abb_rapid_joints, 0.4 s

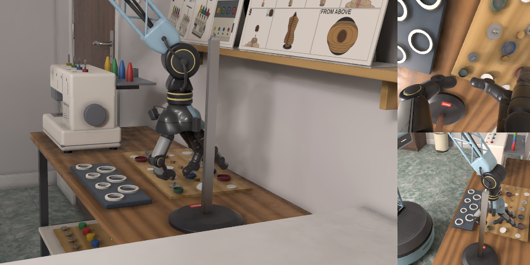R joints 10 59 2 78 -1 41 -33, 854 -106 50, 3 2 -100, 90 43 3, 27, tips 0 -26 158, 30 123 159, 0 24 160, -30 123 159. Torso joints 504. Camera 507 -1286 418, 31 93 -21, 95 -31 4
MoveAbsJ [9.5,58.9,2.4,78.3,-1.2,41.4,-33.2], vmax, fine, tool0;
g_MoveTo 26.6;
Set_thumb [0.0,-26.3,157.8];
Set_index [30.3,122.7,158.8];
Set_middle [0.0,23.6,159.9];
Set_ring [-30.3,122.7,158.8];
Set_torso [504.4];

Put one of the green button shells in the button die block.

MoveAbsJ [9.5,60.2,2.4,77.9,-1.3,40.6,-33.2], vmax, fine, tool0;
g_MoveTo 26.7;
Set_thumb [0.0,-25.9,157.5];
Set_index [30.3,125.5,156.8];
Set_middle [0.0,24.3,160.0];
Set_ring [-30.3,125.5,156.8];
